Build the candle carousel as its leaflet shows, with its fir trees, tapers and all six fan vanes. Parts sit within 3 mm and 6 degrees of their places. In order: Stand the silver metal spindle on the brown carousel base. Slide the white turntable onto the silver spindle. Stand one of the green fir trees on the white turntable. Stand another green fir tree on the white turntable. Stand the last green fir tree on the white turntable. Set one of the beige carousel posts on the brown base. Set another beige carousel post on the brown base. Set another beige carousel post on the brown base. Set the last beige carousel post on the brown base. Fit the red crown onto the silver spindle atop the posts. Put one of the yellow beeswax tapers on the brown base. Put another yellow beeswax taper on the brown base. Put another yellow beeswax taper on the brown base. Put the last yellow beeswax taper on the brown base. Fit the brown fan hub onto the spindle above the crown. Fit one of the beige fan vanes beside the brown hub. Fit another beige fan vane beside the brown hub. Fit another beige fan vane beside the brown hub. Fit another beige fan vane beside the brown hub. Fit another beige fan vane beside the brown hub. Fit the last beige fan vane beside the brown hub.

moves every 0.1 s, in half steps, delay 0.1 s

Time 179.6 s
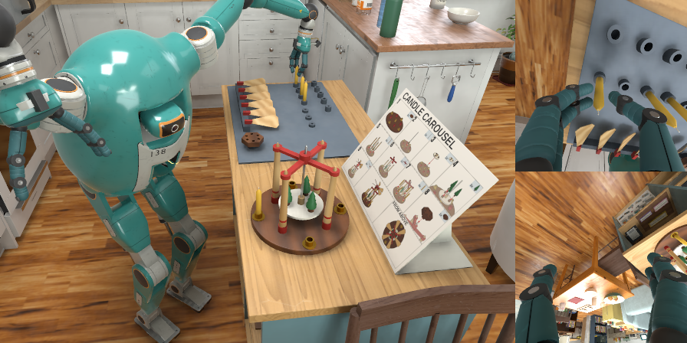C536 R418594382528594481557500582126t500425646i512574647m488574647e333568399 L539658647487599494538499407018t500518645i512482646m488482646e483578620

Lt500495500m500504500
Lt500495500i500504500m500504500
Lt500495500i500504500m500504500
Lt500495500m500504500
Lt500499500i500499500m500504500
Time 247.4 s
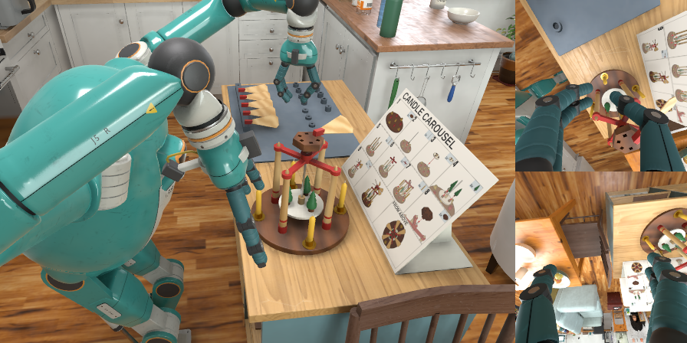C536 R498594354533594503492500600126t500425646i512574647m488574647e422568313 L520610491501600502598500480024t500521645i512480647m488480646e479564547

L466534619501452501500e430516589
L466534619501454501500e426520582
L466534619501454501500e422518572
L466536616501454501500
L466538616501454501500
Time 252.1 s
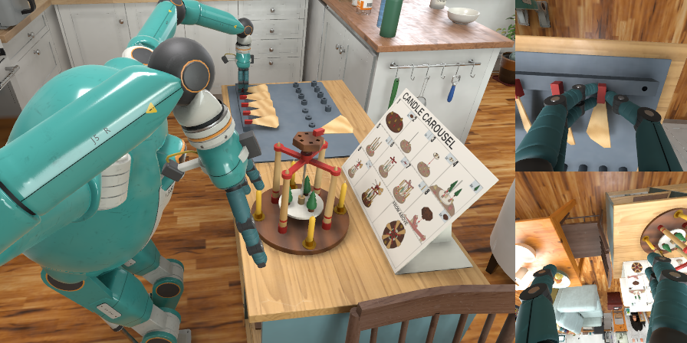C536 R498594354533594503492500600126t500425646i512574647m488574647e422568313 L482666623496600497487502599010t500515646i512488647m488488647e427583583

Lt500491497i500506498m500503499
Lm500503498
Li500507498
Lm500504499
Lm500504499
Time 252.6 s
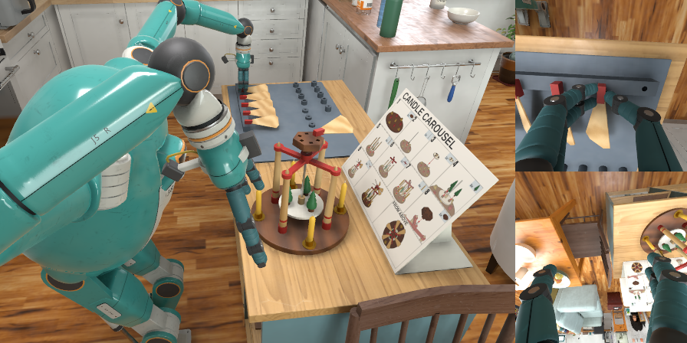C536 R498594354533594503492500600126t500425646i512574647m488574647e422568313 L482666623496600497487502599008t500513645i512488647m488487646e427583583

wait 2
L501496499
L501488499
L501474499
L500462497500502500500
L502452485501510501500
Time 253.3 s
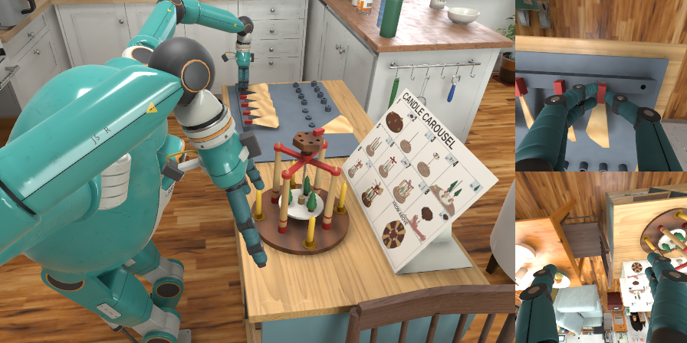C536 R498594354533594503492500600126t500425646i512574647m488574647e422568313 L482662622496600497487502599008t500513645i512488647m488487646e426581583

L507442466500518500500
L512438442500530500500
L516440420500540500500
L521446402499546501500
L523450389499548501500
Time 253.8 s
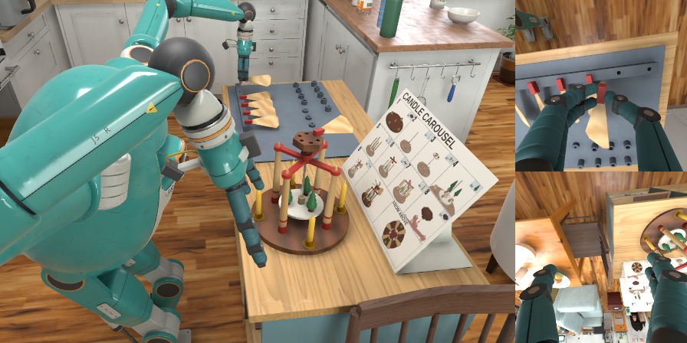C536 R498594354533594503492500600126t500425646i512574647m488574647e422568313 L485646608496600499513501599008t500513645i512488647m488487646e418577582

L524456385497548500500
L524460382497546500500
L524462382497546500500
L526464381499546501500
L526464381499546501500
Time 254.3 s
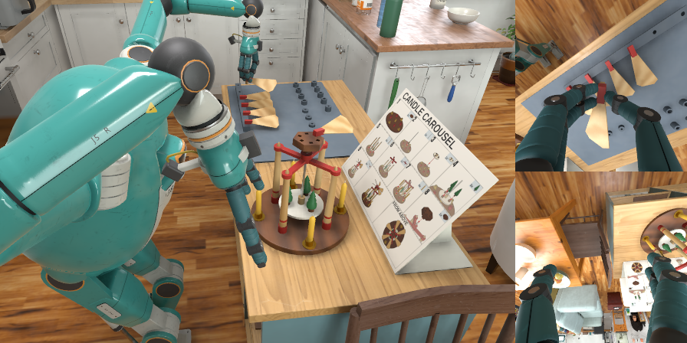C536 R498594354533594503492500600126t500425646i512574647m488574647e422568313 L493634573496600501558502581008t500513645i512488647m488487646e421576581

L526464381497546500500
L524464382497544500500
L523466381497544500500e571492486
L526466381497544500500
L526464381499544501500
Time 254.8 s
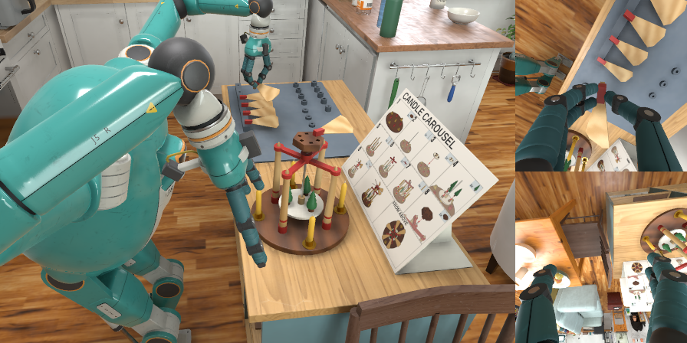C536 R498594354533594503492500600126t500425646i512574647m488574647e422568313 L500624540497600502587502550008t500513645i512488647m488487646e439575579

L524466382499546501500
L526466381497546500500
L526466381499544499500e593482444
L523466381500544500500e590476433
L523464381499544501500e586478426
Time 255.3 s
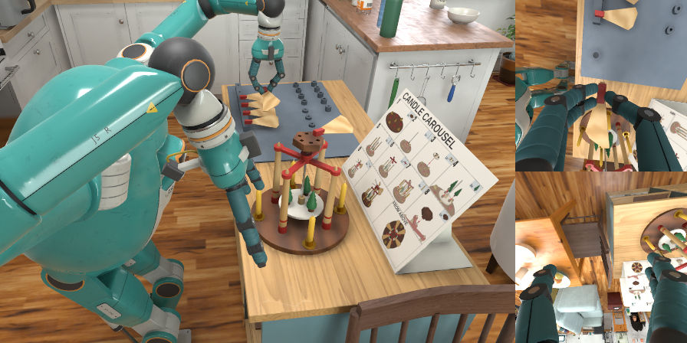C536 R498594354533594503492500600126t500425646i512574647m488574647e422568313 L506615508497600503599502510008t500513645i512488647m488487646e465571565

L526466381497544500500e581480417
L526468381497544500500
L526468381499544501500
L524466379499546499500e551466396
L524472379499546499500e538462391
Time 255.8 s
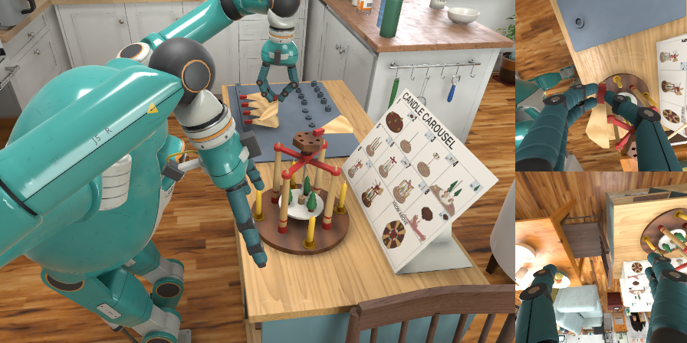C536 R498594354533594503492500600126t500425646i512574647m488574647e422568313 L513606475497600504595504468008t500513645i512488647m488487646e484565539

L526474381499546499500e536474385
L526482381499548501500e527480382
L526488389497548500500e514480392
L521504405499544499500
L515510431499534499500
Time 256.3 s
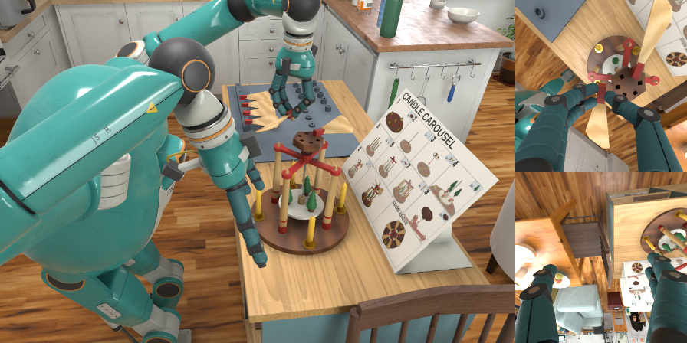C536 R498594354533594503492500600126t500425646i512574647m488574647e422568313 L520601445499600504572504431008t500513645i512488647m488487646e491560508

L512514457499522499500
L506514480499512499500
L502510493t500494498m500505498
hold
hold
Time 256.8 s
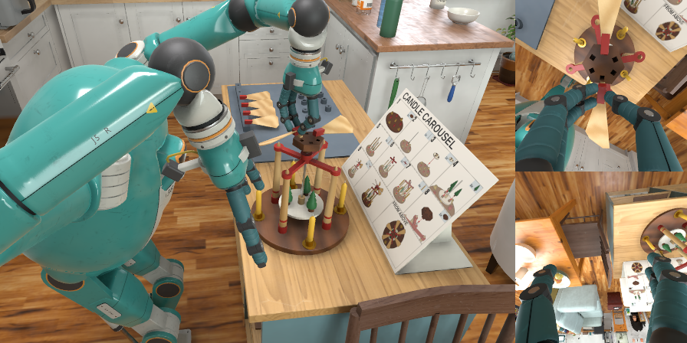C536 R498594354533594503492500600126t500425646i512574647m488574647e422568313 L521604438499600504564503423008t500513646i512489647m488487646e492562503

hold
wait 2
L501502501
L501502501499500501500
L503504503497500503500
L505504506496498504500
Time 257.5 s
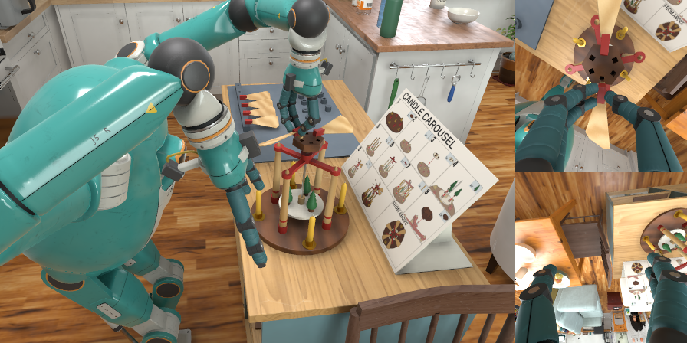C536 R498594354533594503492500600126t500425646i512574647m488574647e422568313 L522605439499600503564503423008t500513646i512489647m488487646e492562503

L507506507496498504500
L505506506497500506500
L504506504497500506500
L503508503
L501508501499500501500
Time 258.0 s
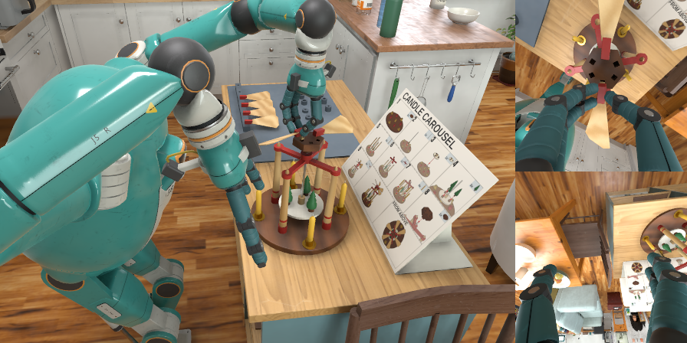C536 R498594354533594503492500600126t500425646i512574647m488574647e422568313 L523607440495600500564503424008t500513646i512489647m488487646e493564505

L500510500
L500510500
L499510499
L496508498501500499500
L494508497504500496500
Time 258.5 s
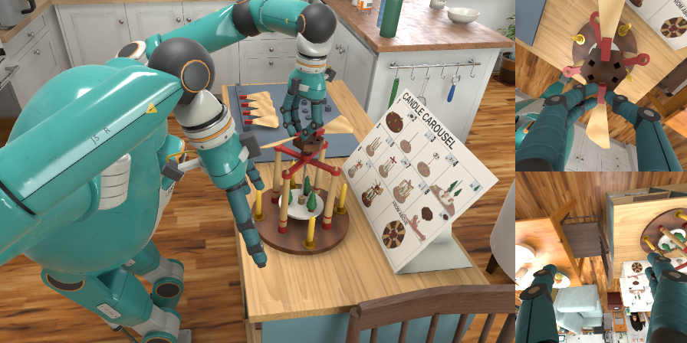C536 R498594354533594503492500600126t500425646i512574647m488574647e422568313 L523609440494600500564503423008t500513646i512489647m488487646e494566506

L496508496503500494500
L495508494503500494500
L496506496504500496500
L496504496504500496500
hold
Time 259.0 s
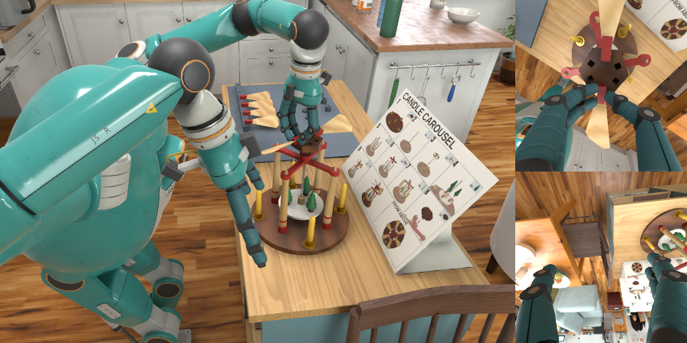C536 R498594354533594503492500600126t500425646i512574647m488574647e422568313 L521611439499600504564503424008t500513646i512489647m488487646e493565504

L499502499
hold
hold
hold
Lt500497499i500503499m500502499
Lt500499500i500501500m500501500
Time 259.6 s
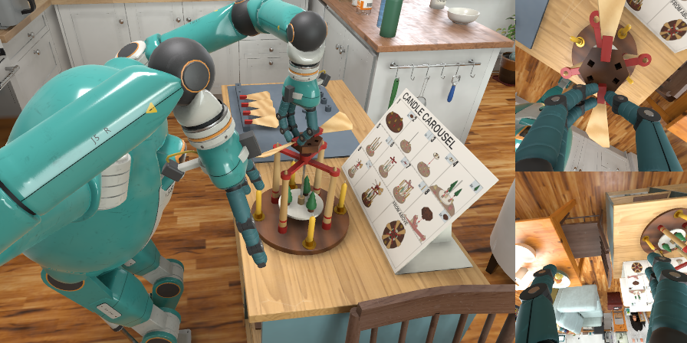C536 R498594354533594503492500600126t500425646i512574647m488574647e422568313 L521611439500600504564503424008t500513646i512489647m488487646e493565504

Lt500502500i500498500m500498500
Lt500503500i500497500m500497500
hold
Li500498500m500499500
Lm500501500
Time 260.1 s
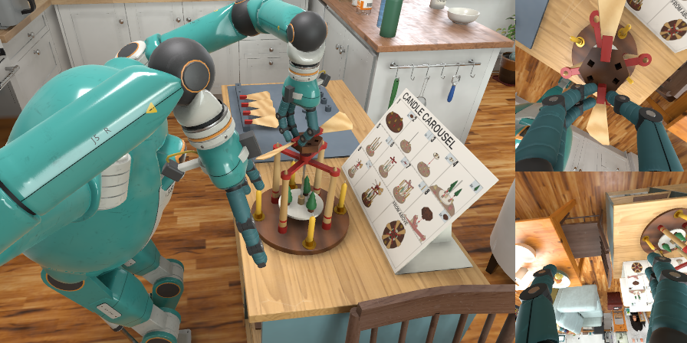C536 R498594354533594503492500600126t500425646i512574647m488574647e422568313 L521611439500600504564503424014t500516646i512486647m488484646e493565504

Lm500501500
Li500500499
hold
hold
L500492500
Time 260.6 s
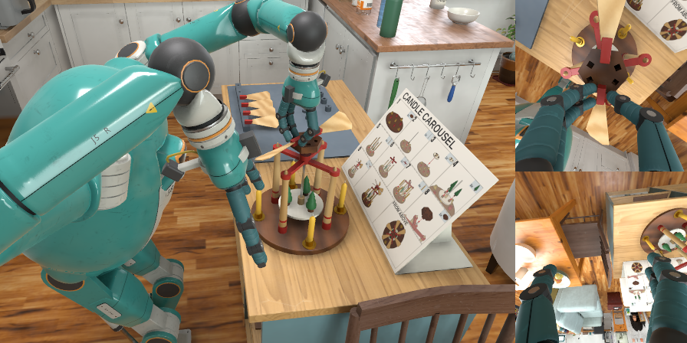C536 R498594354533594503492500600126t500425646i512574647m488574647e422568313 L521611439500600504564503424014t500517646i512485646m488485646e493565504

L500484503500498500500
L497474514500490500500
L494468532500480500500t500504499i500496500m500496500
L486470562500468500500i500495500m500495500
L481480588500456500500t500504500
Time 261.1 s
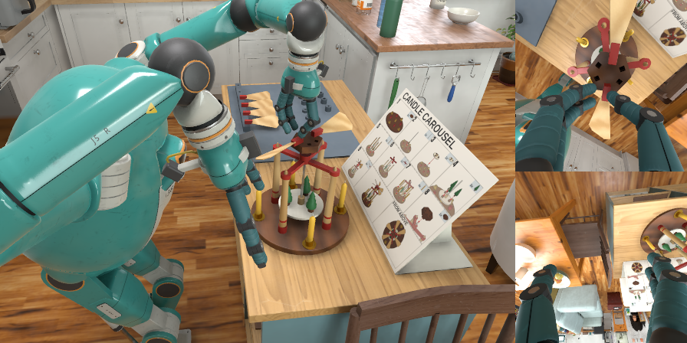C536 R498594354533594503492500600126t500425646i512574647m488574647e422568313 L520605444499600504572503431018t500518645i512484646m488484646e491561511

L477498611500448500500
L474516622501446501500e461494617
L473528623501446501500i500499500e454502616
L474530622503448500500
L474536622501450501500
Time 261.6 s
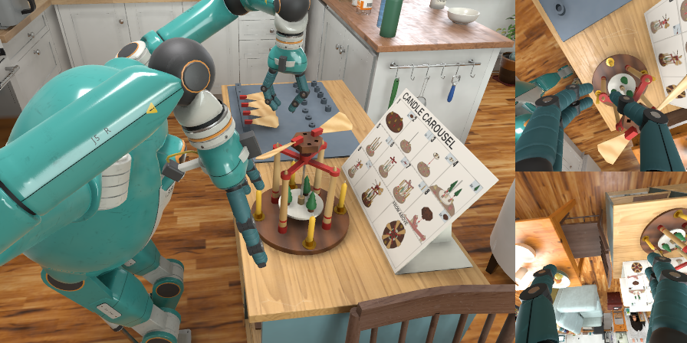C536 R498594354533594503492500600126t500425646i512574647m488574647e422568313 L513609478498600503597502478024t500521646i512480646m488480646e481561542

L474538622501450501500
L473538623501450501500
L473538621501450501500
L473540621501450501500e412520576
L474540622503450500500
